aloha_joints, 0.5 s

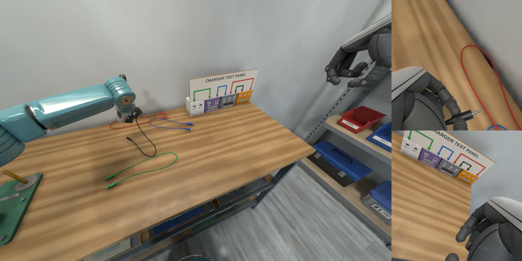R joints 133 63 -83 103 99 -105 44, 441 -320 347, -24 3 -97, 97 -4 -24, 11, tips 17 29 106, 17 66 108, 6 43 74. L joints 94 40 -87 85 57 -85 172, 661 275 102, 67 -27 -69, 22 -82 53, 1, tips 19 -35 106, 19 -56 107, 6 -45 64. Torso joints 264. Base. Head 0 43. Camera 168 2 474, 73 0 -68, 0 -100 0
[1.645, 0.693, -1.522, 1.489, 0.998, -1.476, 3.010, 0.01, 0.019, -0.035, 0.106, 0.019, -0.056, 0.107, 0.006, -0.045, 0.064, 2.318, 1.094, -1.448, 1.790, 1.722, -1.824, 0.772, 0.11, 0.017, 0.029, 0.106, 0.017, 0.066, 0.108, 0.006, 0.043, 0.074, 0.264, 0.000, 0.000, 0.000, 0.001, 0.750]

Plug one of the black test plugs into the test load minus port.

[1.646, 0.692, -1.522, 1.489, 0.998, -1.478, 3.011, 0.00, 0.018, -0.038, 0.105, 0.019, -0.053, 0.106, 0.007, -0.045, 0.064, 2.318, 1.095, -1.448, 1.789, 1.723, -1.823, 0.770, 0.11, 0.017, 0.029, 0.106, 0.018, 0.065, 0.107, 0.006, 0.044, 0.075, 0.264, 0.020, -0.076, 0.021, 0.001, 0.750]
